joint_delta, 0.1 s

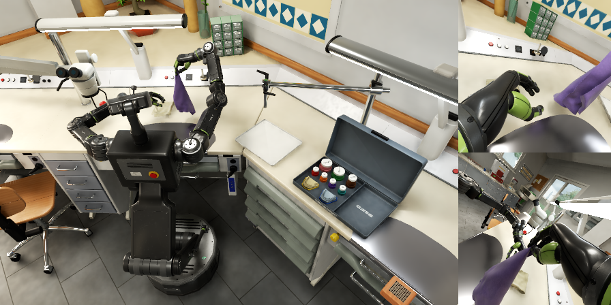R joints 99 18 -47 41 126 -98 -55, 537 -73 345, -9 50 -86, -14 85 51, 0, tips 17 55 118, 25 57 126, 5 44 119, -10 43 56, -22 42 51. L joints 74 52 -70 104 87 -35 64, 541 74 138, -6 -85 -53, -100 7 0, 30, tips 15 -24 124, 24 -69 125, 6 -69 125, -10 -40 66, -21 -39 60. Torso joints 353. Base. Camera -938 -536 1235, 69 10 -71, 8 -99 -6

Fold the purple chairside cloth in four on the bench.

R500501500500500499500500t503518488i495483492m500495497r500500500l501499501 Lt499499500i500500500m500500500r500500500l500500500 B500500500
